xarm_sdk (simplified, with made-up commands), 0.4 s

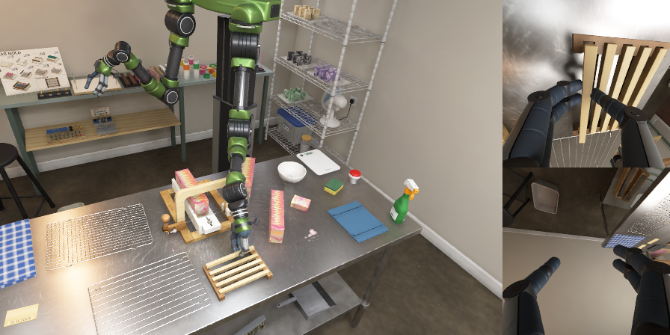R 548 -317 387, 64 0 -77, 0 100 0, 79, tips 0 -48 146, 12 48 147, -12 48 147. L 538 673 49, 17 16 -97, 32 92 21, 9, tips 0 14 144, 12 -13 146, -12 -12 147. Base. Camera 1222 1229 1078, -64 -51 -58, -66 74 8
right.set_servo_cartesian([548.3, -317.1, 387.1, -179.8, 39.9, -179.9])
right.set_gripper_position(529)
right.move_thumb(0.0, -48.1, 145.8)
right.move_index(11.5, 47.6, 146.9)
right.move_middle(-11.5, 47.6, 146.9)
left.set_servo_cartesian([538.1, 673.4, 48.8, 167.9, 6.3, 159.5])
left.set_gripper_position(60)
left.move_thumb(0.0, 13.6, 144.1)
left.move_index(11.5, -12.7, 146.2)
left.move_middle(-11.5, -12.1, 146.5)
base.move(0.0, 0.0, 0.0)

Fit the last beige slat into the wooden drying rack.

right.set_servo_cartesian([548.0, -317.1, 387.3, -179.9, 39.9, -179.9])
right.set_gripper_position(532)
right.move_thumb(0.0, -48.3, 145.8)
right.move_index(11.5, 47.9, 146.9)
right.move_middle(-11.5, 47.9, 146.9)
left.set_servo_cartesian([537.4, 673.7, 45.7, 167.8, 6.3, 159.5])
left.set_gripper_position(0)
left.move_thumb(0.0, 2.6, 140.1)
left.move_index(11.5, 0.3, 141.2)
left.move_middle(-11.5, 0.8, 140.7)
